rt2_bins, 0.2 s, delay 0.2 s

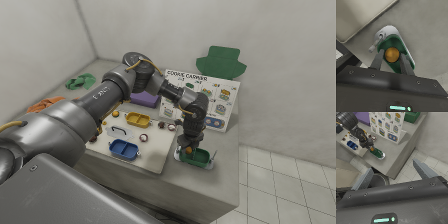R 433 -313 426, 45 55 -71, 77 -63 0, 110. L 483 94 73, 0 0 -100, 79 -62 0, 43. Base. Camera 123 34 710, 62 29 -73, 43 -90 0

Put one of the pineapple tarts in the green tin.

0 128 128 128 128 128 128 0 128 129 117 128 128 128 156 128 128 128
